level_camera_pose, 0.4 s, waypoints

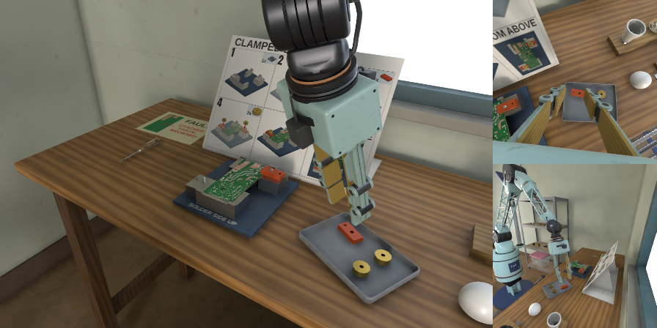R 180 361 484, 33 93 18, 43 2 -90, 51. Camera 440, 1 51 86, 100 -1 0
R545590371533593518543502410051

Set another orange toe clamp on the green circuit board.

R547596369534593515538501408051
